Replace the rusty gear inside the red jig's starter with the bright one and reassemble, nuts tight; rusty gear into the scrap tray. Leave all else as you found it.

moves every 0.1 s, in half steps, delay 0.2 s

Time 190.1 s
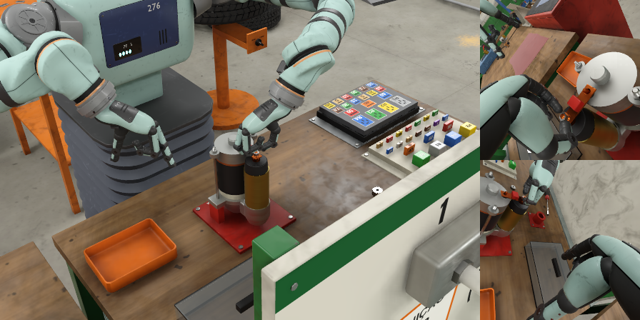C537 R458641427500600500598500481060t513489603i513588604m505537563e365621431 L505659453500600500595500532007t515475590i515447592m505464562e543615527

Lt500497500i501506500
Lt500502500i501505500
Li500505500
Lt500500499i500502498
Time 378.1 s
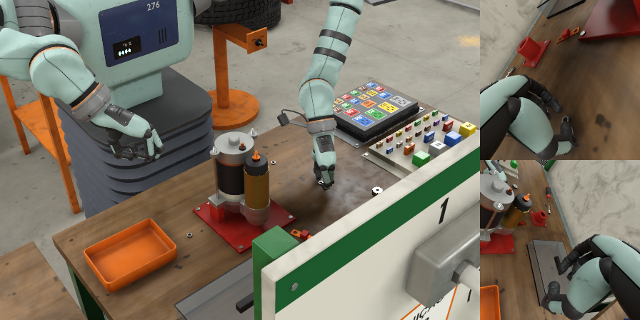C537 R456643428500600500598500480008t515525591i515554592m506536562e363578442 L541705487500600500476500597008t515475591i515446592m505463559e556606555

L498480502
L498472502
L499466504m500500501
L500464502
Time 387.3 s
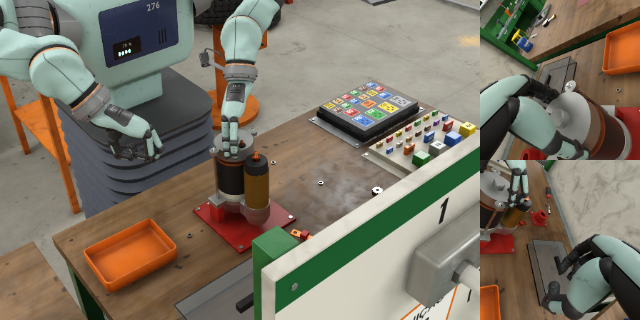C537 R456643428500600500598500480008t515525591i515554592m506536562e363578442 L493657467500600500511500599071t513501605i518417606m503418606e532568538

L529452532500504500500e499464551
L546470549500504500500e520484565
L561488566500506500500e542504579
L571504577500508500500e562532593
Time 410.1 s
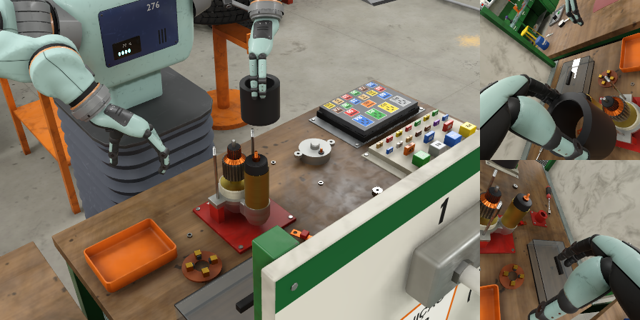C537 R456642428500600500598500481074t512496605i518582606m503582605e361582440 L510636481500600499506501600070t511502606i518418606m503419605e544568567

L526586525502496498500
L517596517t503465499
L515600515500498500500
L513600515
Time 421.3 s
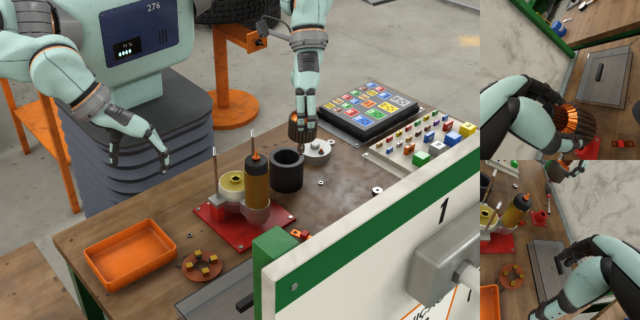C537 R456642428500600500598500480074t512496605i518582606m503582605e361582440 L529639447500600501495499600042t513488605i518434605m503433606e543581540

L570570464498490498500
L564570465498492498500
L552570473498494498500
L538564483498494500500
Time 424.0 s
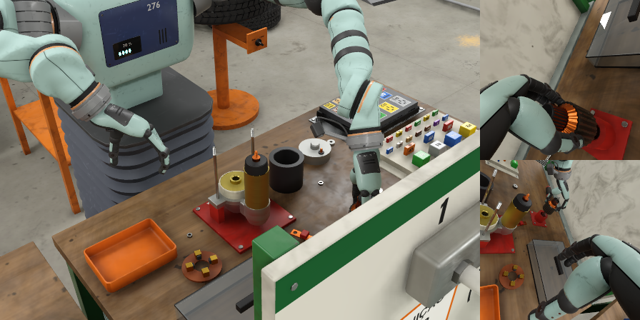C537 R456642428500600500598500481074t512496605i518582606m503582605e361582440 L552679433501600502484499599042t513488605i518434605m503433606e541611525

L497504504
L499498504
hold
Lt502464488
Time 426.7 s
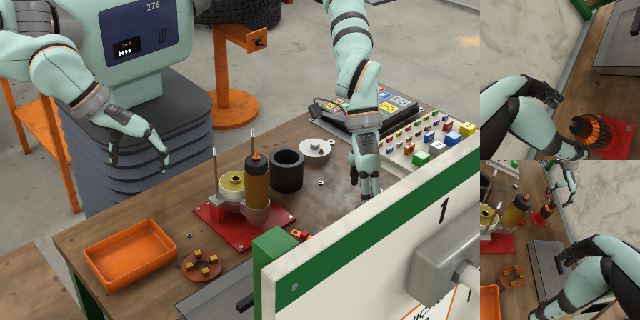C537 R456643428500600500598500481074t512496605i518582606m503582605e361582440 L549665435502600502485499599065t513499605i518422606m504422606e542600529

L417458551500508502500t500509500i500493500m500491500
L408462556500508500500i500493499
L406466555500510500500m500496499
L406466555500510502500
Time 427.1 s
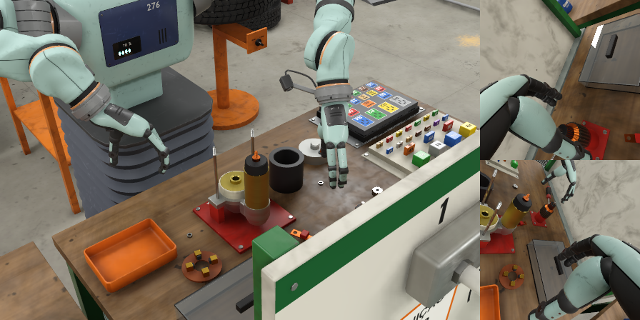C537 R455642428500600500598500481074t512496605i518582606m503582605e361581441 L532656445502600500491500600080t513507604i518414605m504414606e542585536

L406468555502508502500
L406474557502508502500e481456515
L406482557500510502500e480460510
L410500554500510502500
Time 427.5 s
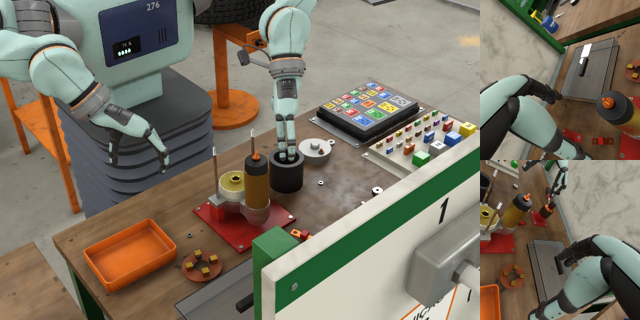C537 R456643428500600500598500481074t512496605i518582606m503582605e362581440 L512650456501600500497500600080t513508604i518417606m504413605e539574541

L422522546502508502500
L443548534502506502500
L468574520
L486588512
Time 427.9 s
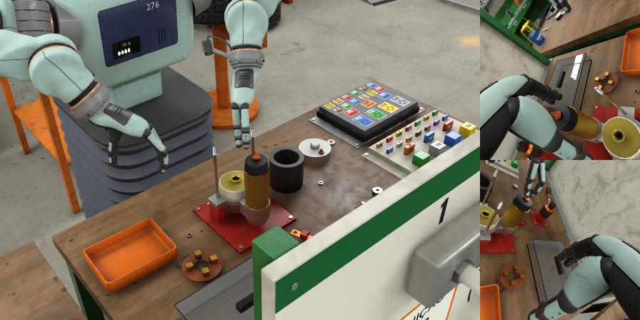C537 R455642428500600500598500481074t512496605i518582606m503582605e362581440 L495655466501600500503500600080t513508604i518417606m504413605e537573539

L495590505
L499574504
L499550504
L499526504
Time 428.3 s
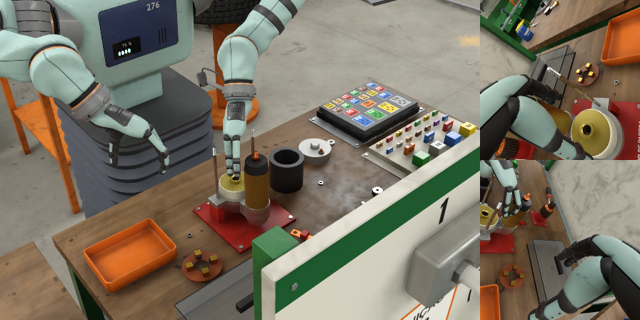C537 R456643428500600500598500481074t512496605i518582606m503582605e362581440 L493674467500600500503500600080t513508604i518417606m504413605e540588531

hold
hold
L502498502
hold
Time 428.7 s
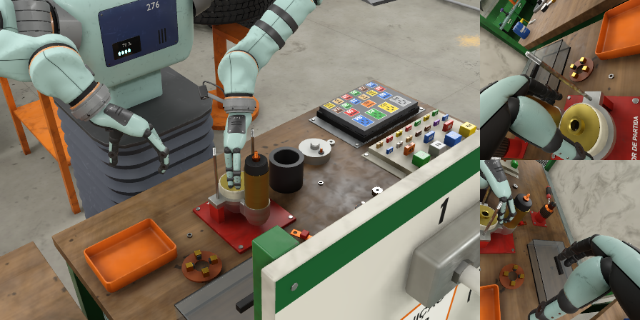C537 R455642428500600500598500481074t512496605i518582606m503582605e362581441 L493677467500600500503500600080t513508604i518417606m504413605e541592530

L499500504
L499504504
L499512504
L501520504
L502524502
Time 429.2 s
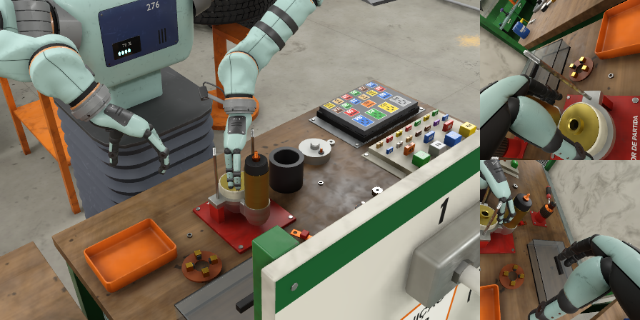C537 R455642428500600500598500481074t512496605i518582606m503582605e362581441 L493679467500600500503500600080t513508604i518417606m504413605e541594530

L500522502e500520492
L499516504e499516494
L499508504e499510496
L500502502
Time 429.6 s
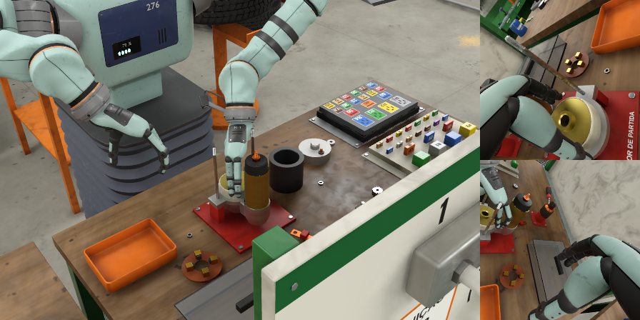C537 R456643428500600500598500481074t512496605i518582606m503582605e362581441 L493684467500600500503500600080t513508604i518417606m504413605e542598529

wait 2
Lt500496500i500498499m500503500
Lt500494500i500500499m500506500
Lt500494500i500500499
Lt500495500i500499499m500506500
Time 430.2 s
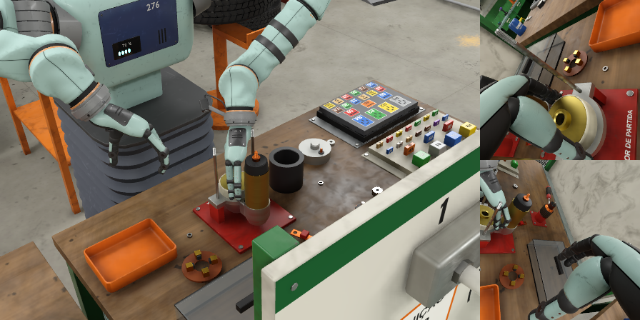C537 R455642428500600500598500481074t512496605i518582606m503582605e362581441 L493685467500600500503500600077t513506604i518418606m504414605e542598529

Lt500494500i500494498m500506500
Lt500494500m500505500
Lt500499500m500505500
Lt500493501i500499500m500503500
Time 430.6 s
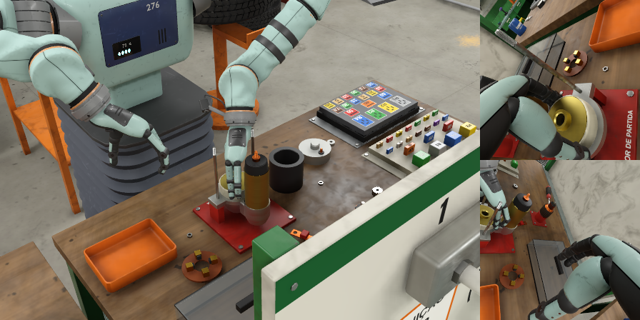C537 R455642428500600500598500481074t512496605i518582606m503582605e362581441 L493685467500600500503500600068t513500604i518418606m504421605e542598529

Lt500485500i500505501m500505500
Lt500478500i500510502m500507500
Lm500508500
Lt500480499m500511499
Li499509501
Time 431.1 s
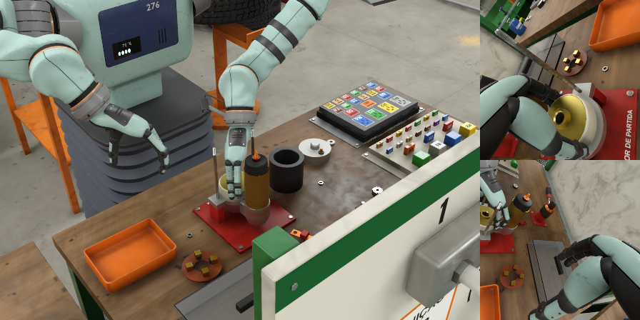C537 R455642428500600500598500481074t512496605i518582606m503582605e362581441 L493685467500600500503500600064t513497605i518420607m503421605e542598529

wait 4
L502498502
hold
hold
L502494502
L502488502
L502474502
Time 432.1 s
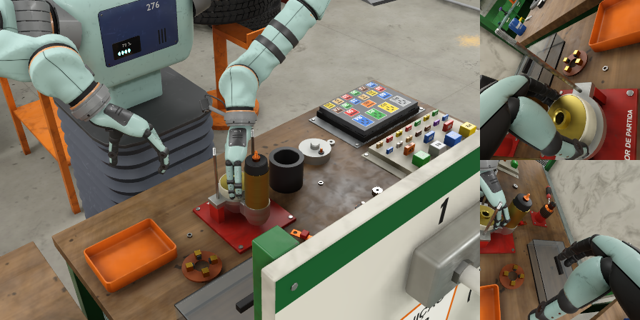C537 R455642428500600500598500481074t512496605i518582606m503582605e362581441 L493685467500600500503500600063t513497605i517420607m503421605e542598529

L500460502
L500446502
L499434504
L499428504t499480499i500507501m501510500e486434520
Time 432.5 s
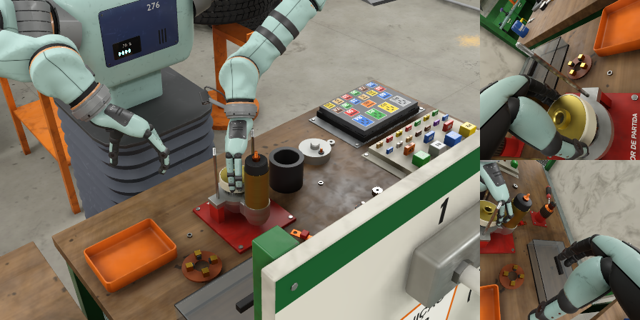C537 R456643428500600500598500481074t512496605i518582606m503582605e362581441 L494677467500600500503500600063t513497605i517420607m503421605e541592531

L500426502
L500426502
L500426502
L499432504
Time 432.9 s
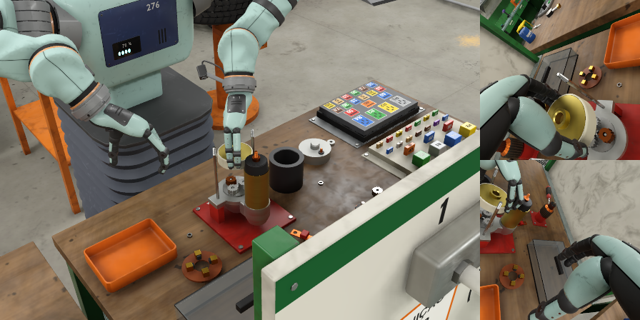C537 R455642428500600500598500481074t512496605i518582606m503582605e362581441 L493662467500600500503500600064t512497605i517420607m503421605e538578536

L499442504
L502458502
L502472502
hold
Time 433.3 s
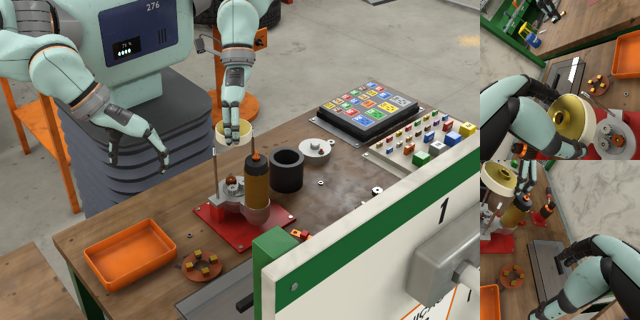C537 R455642428500600500598500481074t512496605i518582606m503582605e362581441 L493650467500600500503500600064t512497605i518420607m503421605e535570541

L500494502
hold
hold
hold
hold
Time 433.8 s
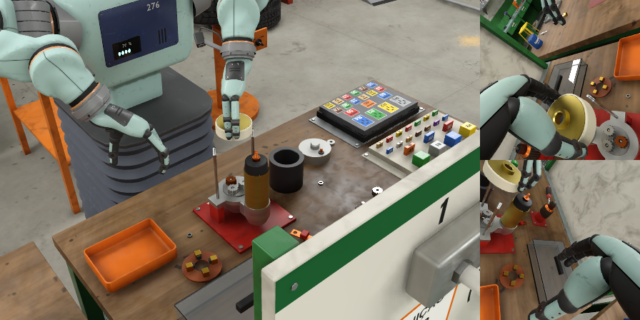C537 R455642428500600500598500481074t512496605i518582606m503582605e362581440 L493649467500600500503500600064t512497605i518420607m503421605e535569541

L499498504
L501498504
L501498504
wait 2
L511496504e503498507
L526494505e510500514
L549494507e521508526
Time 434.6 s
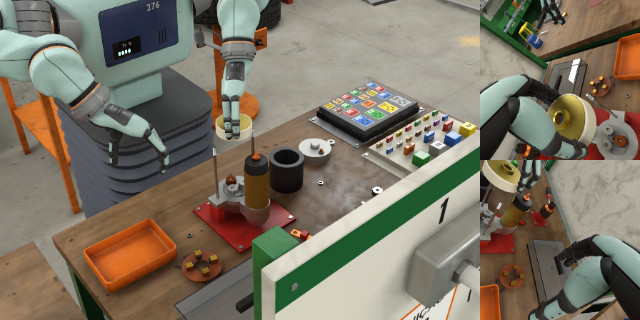C537 R455643428500600500598500481074t512496605i518582606m503582605e362581441 L494649467500600500504500600064t512497605i518420607m503421605e535569542

L571496510e530514536
L582508509e534522537
L582522507e533530529
L572544508e532540516
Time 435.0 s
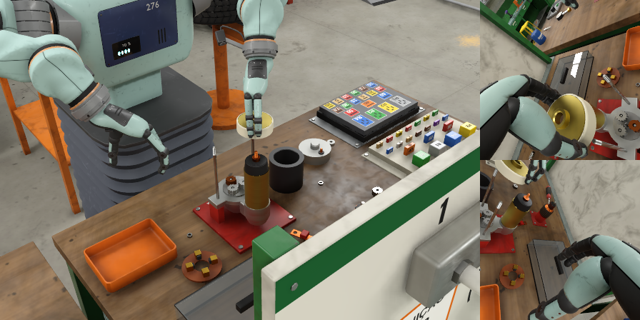C537 R455642428500600500598500481074t512496605i518582606m503582605e362581440 L508649468500600500504500600064t512497605i518420607m503421605e541571549

L560564505500498500500e528548501
L552578504e528558493
L546586505t501481499e526562491
L544590506e523566488
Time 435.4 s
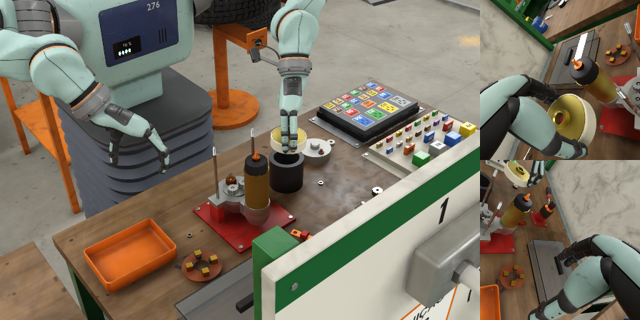C537 R456642428500600500598500480074t512496605i518582606m503582605e362581441 L522663469500600500503500600064t512497605i518420607m503421605e548581551

L544590506e522568492
Re506498499 L542586506e518570493
L538584505e515568495
L528576503e510564492
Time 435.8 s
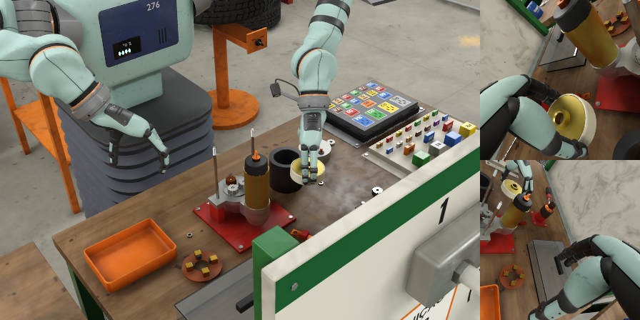C537 R456642428500600500598500481074t512496605i518582606m503582605e362581441 L532683469500600500503500600064t512497605i518420607m503421605e553596549

L518562503e505552493
L509544504498498498500e503542494
L504528503e501532494
L500514502e499518494
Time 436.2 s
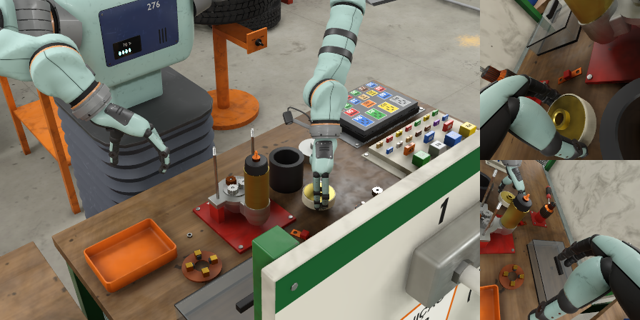C537 R456643428500600500598500481074t512496605i518582606m503582605e362581441 L537698470500600500502500600064t512497605i518420607m503421605e554608548

L498504502e500510498
L498498502
hold
hold
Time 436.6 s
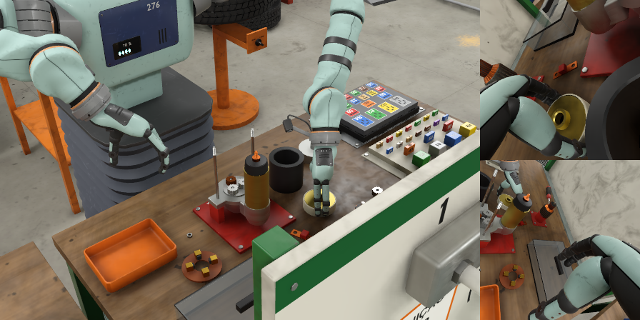C537 R456643428500600500598500481074t512496605i518582606m503582605e362581441 L537701470501600500502500600064t512497605i518420607m503421605e555610548

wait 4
L498496502
hold
hold
hold
Ri500501500m500499500 L500498502
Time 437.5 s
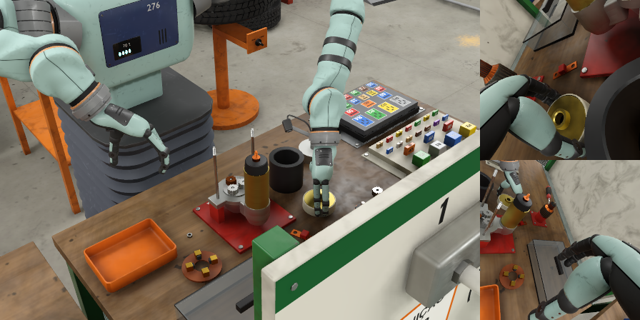C537 R456642428500600500598500481074t512496605i518582606m503582605e362581441 L537700470501600500502500600064t512497605i518420607m503421605e555610548

Rt500499500i499502500m500488498
Rt500496499i497504499m501466486 Lt502481499i498508502
Rt500495499i496505499m501460470
Rt500495499m502467461
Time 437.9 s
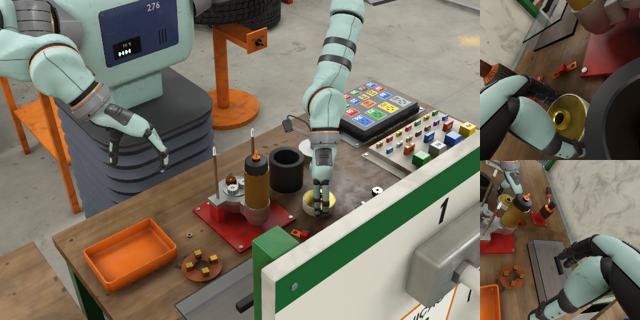C537 R456642428500600500598500481070t512494605i517585605m503569603e362581441 L537701470501600500502500600064t512497605i517420607m503421605e555610548

Ri498503499m501485470
hold
hold
hold
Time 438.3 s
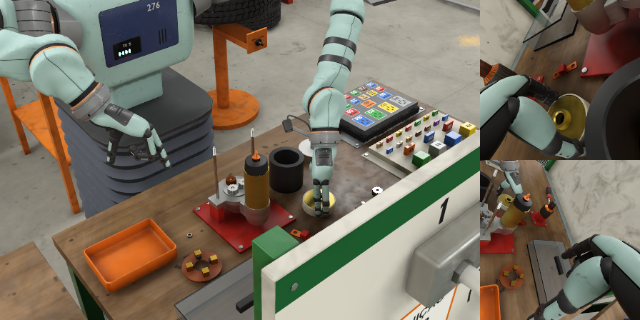C537 R456642428500600500598500481061t512490603i513589604m505537564e362581441 L537701470500600500502500600064t514497605i516419607m503421605e554610548

Rm500500499 Lt500490500i500504501m501505500
Lt499500500i500501500m500501500
Lt500501500i500499500m500499500
Lt500501500i500499500m500498500
Lt500501500m500497500
Lt500502500m500497500
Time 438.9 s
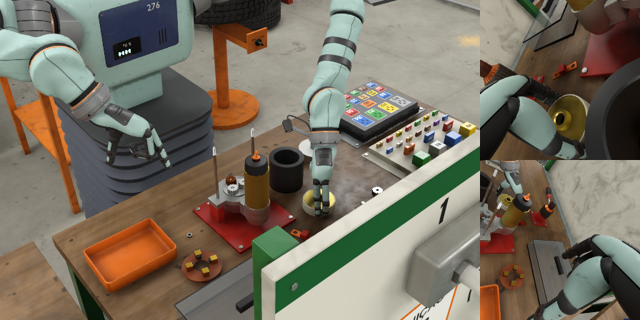C537 R456642428500600500598500481061t512490603i513589604m505537563e362581441 L537701470500600500502500600068t514500605i517418606m503420605e555610548

Lt500509499i500497499m500495500
Lt500508500i501495499
hold
Lt499501500i501495499
R504498509498498500500t500510501i499495501 L498496502
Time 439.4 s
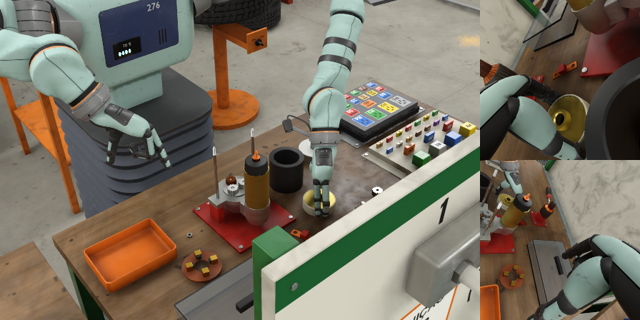C537 R456642428500600500598500481061t512490603i513589604m505537563e362581441 L537701470500600500502500600080t513508604i517415606m503415605e555611548

R513500519496492501500t500515501i499489501 L498492502
R526502535490482500500t500515501i499487501 L500484502
R541504555485470501500t500512500i500486500 L500474502i500501500
R554508571482460501500t500512500i500487500 L501462506
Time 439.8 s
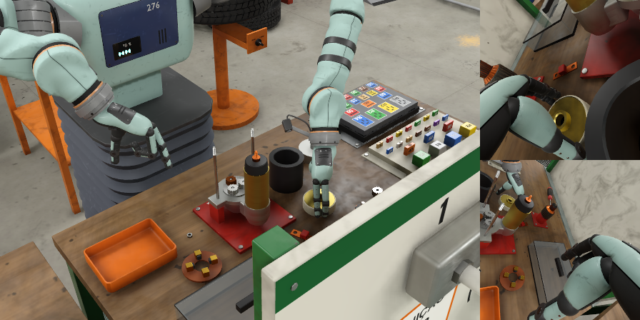C537 R458643430500600498599500485046t513500605i512581605m505537563e365580440 L537700469501600500502500600080t513507604i518413605m503414605e554609548

R562510581478454498500t500514500i500487500 L502448511
R565510588476452496500i500488500 L501436516i500497499
R567510588475452493500t501503500i501497500e591486491 L501426527
R565512588477452492500t500498500i500499500 L501420537
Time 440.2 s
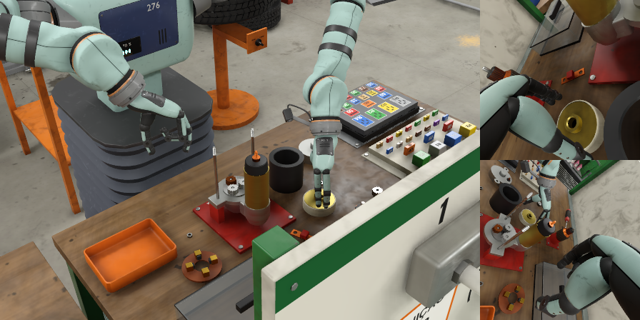C537 R470645445503598483599500516024t512515605i512566605m505537562e380577436 L537691470501600500502500600079t513507604i517417606m503414605e554600551

R563514585478452490500t500502500i500497500 L502414545
R555526576481456490500t500504499i500494499 L501412549
R543542561486466489500t500502500i500499500 L500410551e487444567
R529564540491476492500t500503500i500498500 L501410549e490460575
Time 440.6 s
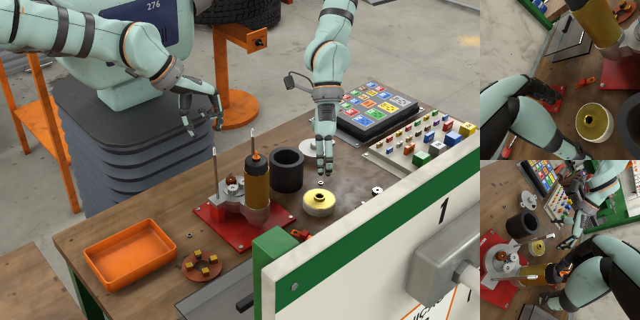C537 R485649463517594469587500550020t513517605i513562605m505537562e399578435 L538673479501600499502501600080t513507604i517416606m503414605e553585563

R515584519495486495500t501508499i501493499m500500498 L501410549e494482584
R505592507t500502500i500499500m500499500 L501416547
R499588504t500499500 L500426541
R498570502m500500501 L500438531
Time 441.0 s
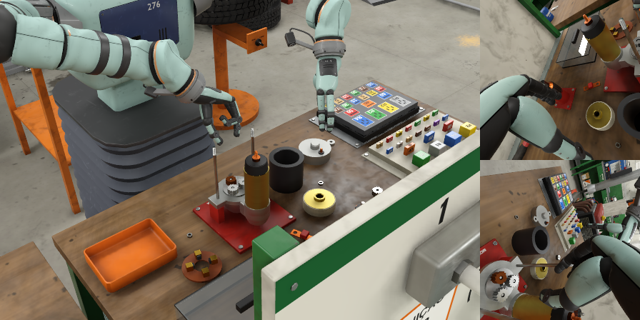C537 R491665471526591467578500563012t513522604i513557605m505537561e409594431 L539654489501600499502501600080t513507604i517416606m503414605e551579581

R496548499 L500458522
R496526499 L500476512
L497490506
L498496502
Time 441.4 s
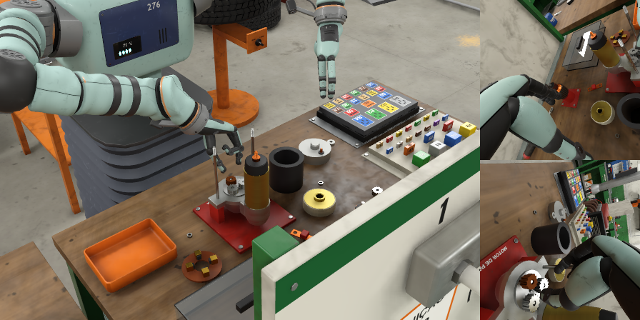C537 R491679471526591467578500562015t513520604i513559605m505536562e411606429 L539643495500600499502501600080t513507604i517416606m503414605e549579589

hold
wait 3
L496496499
hold
L498496500
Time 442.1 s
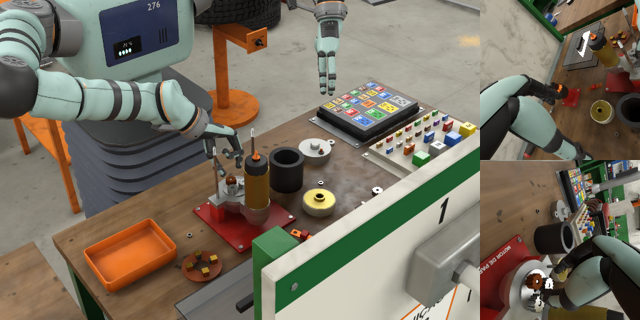C537 R491679471526591467578500562016t513520604i513559605m505537562e411606429 L539643495500600500502500600080t513507604i517416606m503414605e549579589

hold
R498498502
hold
R498502502
R498506502
R498514500
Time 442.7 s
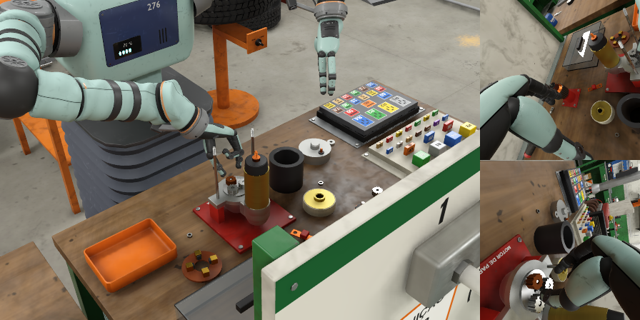C537 R491679471526591467578500562016t513520604i513559605m505537562e411606429 L540643495500600500502500600080t513507604i517416606m503414605e549579589

R498518500
R496518501
R496516501
R498510500
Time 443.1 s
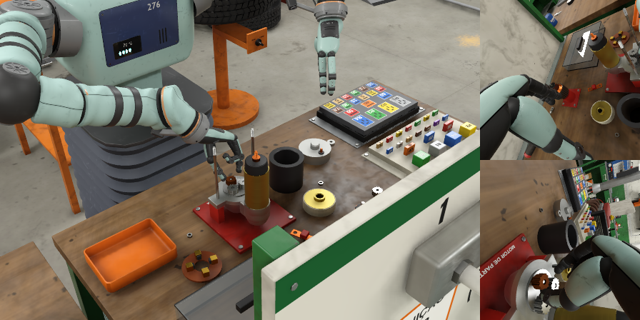C537 R491683471526591467578500562016t513520604i513559605m505537562e411610428 L540643495500600500502500600080t513507604i517416606m503414605e549579589

R498504500
hold
R498498502
Rt500503500i500499500
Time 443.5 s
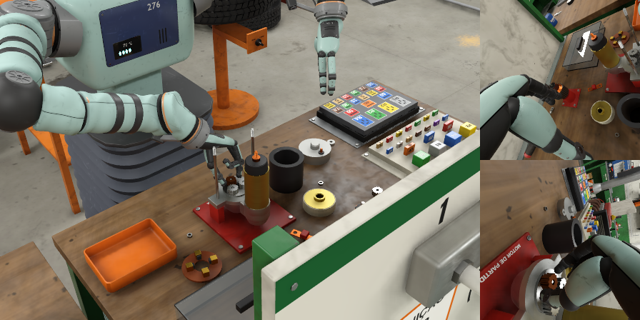C537 R491686470526591467578500562016t513520604i513559605m505537562e411612428 L540643495500600500502500600080t513507604i517416606m503414605e549579589

Rt500505500i500496500
hold
Rt500504500i500496500
Rt500499500i500496500
Ri500496500
